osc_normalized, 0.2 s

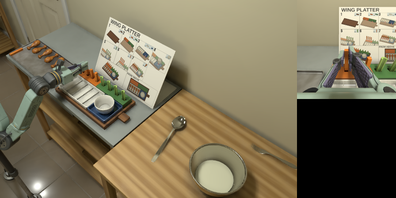R 619 -295 121, 99 0 -15, 0 -100 0, 11. Base. Camera 28 -1244 1035, 51 45 -74, 66 -75 0

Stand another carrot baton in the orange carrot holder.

[0.005, -0.004, -0.020, 0.000, 0.000, 0.000, 0.88, 0.000, 0.000, 0.000]
